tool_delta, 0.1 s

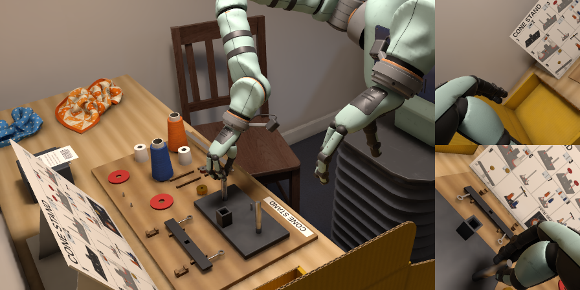R -27 645 868, 1 100 0, -82 1 -57, 2, tips 7 31 104, 20 43 105, 5 49 106. L 161 387 537, 0 100 0, 89 0 46, 81, tips 13 10 103, 18 -89 104, 3 -90 105. Base. Camera 747, -3 54 84, 100 6 0

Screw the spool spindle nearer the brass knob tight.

R499501500499499548498t509515494i498495497m500489495 L499500501500500500500 B500500500
